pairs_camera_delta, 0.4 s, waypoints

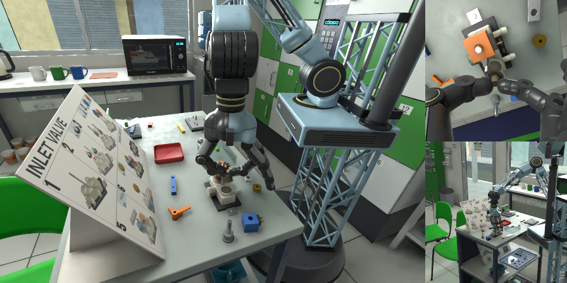R 39 82 524, 1 87 49, 100 3 -7, 5, tips 0 -16 158, 30 100 174, 0 12 159, -30 100 173. Camera 427, 2 -86 -50

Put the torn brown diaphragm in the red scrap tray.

position x=-18 y=-71 z=-18 rotation rx=-3.8 ry=+8.1 rz=+7.4 grip=-5 thumb thumb_x=+0 thumb_y=+2 thumb_z=-1 index index_x=+0 index_y=+0 index_z=+0 middle middle_x=+0 middle_y=-3 middle_z=-2 ring ring_x=+0 ring_y=+0 ring_z=+0
